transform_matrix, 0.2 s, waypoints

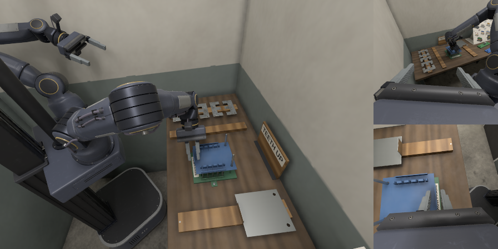R 341 -444 934, -32 -44 -84, -80 60 0, 24. L 263 61 1241, 53 -74 -43, -84 -52 -14, 110. Base. Camera 95 -754 1508, 42 57 -70, 75 -66 -8
right matrix: -0.503 -0.802 -0.322 0.341 -0.671 0.597 -0.439 -0.444 0.545 -0.005 -0.839 0.934; gripper: 0.024
left matrix: 0.123 -0.840 0.528 0.263 -0.430 -0.525 -0.735 0.061 0.895 -0.137 -0.425 1.241; gripper: 0.110
base: 0.000 0.000 0.000

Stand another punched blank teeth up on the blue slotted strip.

right matrix: -0.503 -0.802 -0.322 0.343 -0.672 0.597 -0.439 -0.441 0.544 -0.004 -0.839 0.945
left matrix: 0.121 -0.840 0.529 0.263 -0.429 -0.525 -0.735 0.060 0.895 -0.138 -0.424 1.241
